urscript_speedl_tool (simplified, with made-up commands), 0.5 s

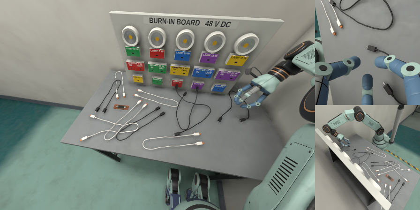R 401 403 313, -55 80 -25, 69 60 39, 27, tips 0 -21 147, 18 11 146, -19 11 146. Base. Head 10 54. Camera 1323, 0 80 59, 100 0 0

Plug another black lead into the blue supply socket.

speedl(in_tool([-0.004, 0.025, 0.036, 0.14, -0.15, -0.10]), a=5)
rq_move(206)
set_thumb([0.000, 0.000, 0.000])
set_index([0.000, 0.000, 0.000])
set_middle([0.000, 0.000, 0.000])
set_base([0.000, 0.000, 0.000])
set_head([0.00, 0.00])
